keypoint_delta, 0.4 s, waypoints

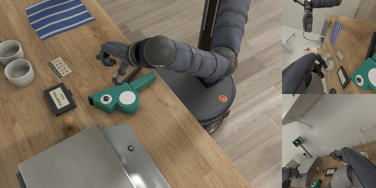R -246 586 913, 44 29 -85, -87 -9 -48, 96, tips 15 -12 123, 21 106 124, 4 106 125, -13 107 122, -28 104 102. L -113 685 569, -54 83 -14, 43 13 -89, 36, tips 14 -11 112, 15 -82 113, 7 -43 74, -10 -40 65, -22 -39 59. Camera 857, -3 81 58, 100 3 0

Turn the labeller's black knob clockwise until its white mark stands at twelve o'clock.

R500500500 L511501502479486500485486492t500500500i500500500m500499498r500500501l500501499
